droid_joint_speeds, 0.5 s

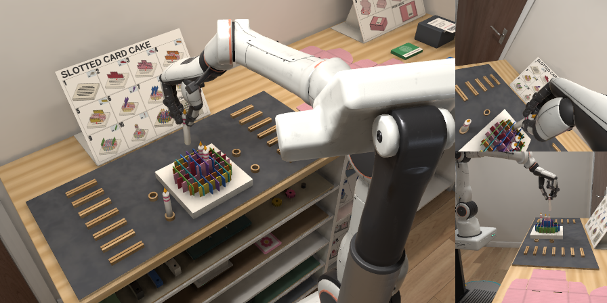R joints -2 -5 104 6 49 -44, 621 84 250, 9 0 -100, 92 38 9, 5, tips 22 50 176, 33 75 178, 9 79 179, -14 60 80, -31 59 72. Torso joints 440. Base. Camera -227 401 914, 67 -34 -66, -49 -87 -4

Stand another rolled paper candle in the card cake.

[0.02, 0.01, 0.21, 0.09, -0.27, 0.07, 1.00, -0.002, -0.007, 0.002, 0.002, 0.007, 0.002, -0.001, 0.004, 0.001, 0.000, 0.000, 0.000, 0.000, 0.000, 0.000, 0.000, 0.000, 0.000, 0.000]
